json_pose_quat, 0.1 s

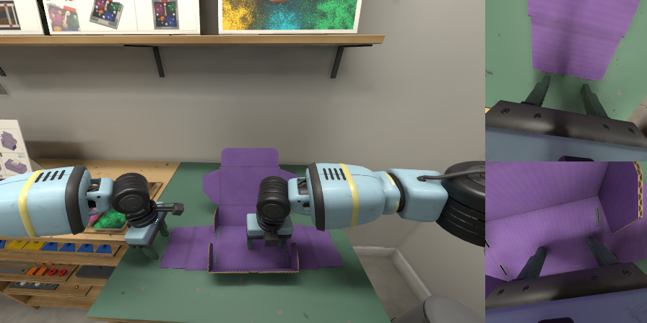R 482 -53 15, 7 1 -100, 7 -100 0, 80. L 473 259 12, 0 -3 -100, -100 0 0, 60. Base. Head 2 34. Camera 208 4 487, 83 3 -55, 4 -100 0
{"right": {"position": [0.482, -0.053, 0.015], "rotation": [0.001, -0.999, -0.035, -0.036], "gripper": 0.080}, "left": {"position": [0.473, 0.259, 0.012], "rotation": [0.008, 0.709, -0.706, 0.011], "gripper": 0.060}, "base": [0.000, 0.000, 0.000], "head": [0.039, 0.590]}

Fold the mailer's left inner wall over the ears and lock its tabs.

{"right": {"position": [0.481, -0.053, -0.004], "rotation": [0.005, -0.999, -0.035, -0.034]}, "left": {"position": [0.474, 0.250, 0.010], "rotation": [0.010, 0.709, -0.705, 0.014]}, "head": [0.038, 0.590]}
